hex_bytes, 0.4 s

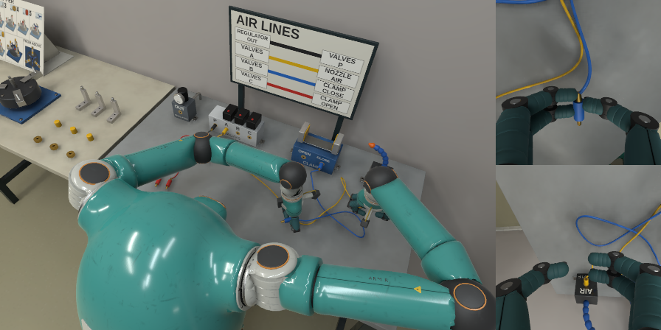R 375 822 515, 24 94 23, -87 11 48, 23, tips 0 -20 129, 12 19 131, -12 20 131. L 153 900 534, 11 99 2, 18 0 -98, 6, tips 0 13 128, 12 -9 130, -12 -11 130. Base. Camera 943, 1 76 64, 100 -2 0

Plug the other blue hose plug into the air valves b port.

800800800800800800D1F8008008008008008008008008006A45187768F2A1FD06FFF800800800800800800800800800800800800
